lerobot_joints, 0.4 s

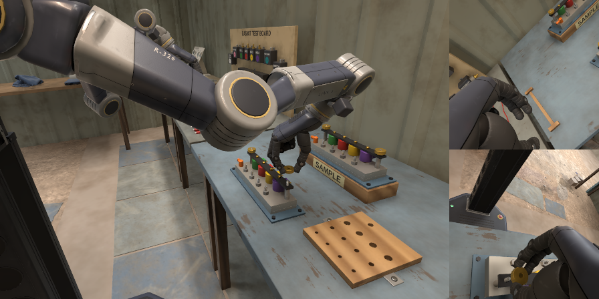R joints 8 63 -46 34 69 -114 -128, 503 -120 118, 0 0 -100, -86 51 0, 17, tips 15 29 124, 24 61 126, 6 61 125, -10 43 56, -22 42 51. L joints 80 40 -48 120 -126 103 173, 375 345 254, 0 0 -100, -98 17 0, 32, tips 15 -23 124, 23 -71 126, 6 -70 125, -10 -41 66, -21 -39 59. Torso joints 635. Base. Camera 192 -610 425, 28 87 -41, 94 -32 -5
{"right_j1.pos": 7.8, "right_j2.pos": 63.1, "right_j3.pos": -46.1, "right_j4.pos": 34.2, "right_j5.pos": 68.5, "right_j6.pos": -113.6, "right_j7.pos": -127.8, "right_grip.pos": 18, "right_thumb_x.pos": 14.6, "right_thumb_y.pos": 28.9, "right_thumb_z.pos": 124.1, "right_index_x.pos": 23.6, "right_index_y.pos": 60.6, "right_index_z.pos": 125.5, "right_middle_x.pos": 5.6, "right_middle_y.pos": 61.2, "right_middle_z.pos": 124.7, "right_ring_x.pos": -10.2, "right_ring_y.pos": 42.6, "right_ring_z.pos": 55.8, "right_little_x.pos": -22.1, "right_little_y.pos": 42.2, "right_little_z.pos": 50.9, "left_j1.pos": 80.3, "left_j2.pos": 40.2, "left_j3.pos": -47.9, "left_j4.pos": 120.3, "left_j5.pos": -126.0, "left_j6.pos": 103.5, "left_j7.pos": 173.0, "left_grip.pos": 33, "left_thumb_x.pos": 14.8, "left_thumb_y.pos": -23.4, "left_thumb_z.pos": 124.5, "left_index_x.pos": 23.4, "left_index_y.pos": -70.9, "left_index_z.pos": 125.8, "left_middle_x.pos": 6.4, "left_middle_y.pos": -70.0, "left_middle_z.pos": 125.3, "left_ring_x.pos": -10.2, "left_ring_y.pos": -40.7, "left_ring_z.pos": 66.2, "left_little_x.pos": -21.4, "left_little_y.pos": -38.6, "left_little_z.pos": 59.4, "t1.pos": 635.1, "forward.pos": 0.0, "left.pos": 0.0, "turn_left.pos": 0.0}

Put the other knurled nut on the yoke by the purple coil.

{"right_j1.pos": 7.7, "right_j2.pos": 62.2, "right_j3.pos": -46.4, "right_j4.pos": 33.3, "right_j5.pos": 68.0, "right_j6.pos": -112.4, "right_j7.pos": -128.9, "right_grip.pos": 2, "right_thumb_x.pos": 16.5, "right_thumb_y.pos": 42.2, "right_thumb_z.pos": 120.6, "right_index_x.pos": 22.1, "right_index_y.pos": 51.7, "right_index_z.pos": 122.7, "right_middle_x.pos": 6.0, "right_middle_y.pos": 56.2, "right_middle_z.pos": 122.6, "right_ring_x.pos": -10.7, "right_ring_y.pos": 42.1, "right_ring_z.pos": 56.1, "right_little_x.pos": -21.7, "right_little_y.pos": 42.2, "right_little_z.pos": 51.0, "left_j1.pos": 80.3, "left_j2.pos": 40.2, "left_j3.pos": -47.9, "left_j4.pos": 120.3, "left_j5.pos": -126.0, "left_j6.pos": 103.5, "left_j7.pos": 173.0, "left_grip.pos": 33, "left_thumb_x.pos": 14.6, "left_thumb_y.pos": -23.5, "left_thumb_z.pos": 124.5, "left_index_x.pos": 23.5, "left_index_y.pos": -71.6, "left_index_z.pos": 125.8, "left_middle_x.pos": 6.4, "left_middle_y.pos": -70.5, "left_middle_z.pos": 125.3, "left_ring_x.pos": -10.3, "left_ring_y.pos": -40.8, "left_ring_z.pos": 66.4, "left_little_x.pos": -21.1, "left_little_y.pos": -38.7, "left_little_z.pos": 59.4, "t1.pos": 635.1, "forward.pos": 0.0, "left.pos": -0.1, "turn_left.pos": 0.0}
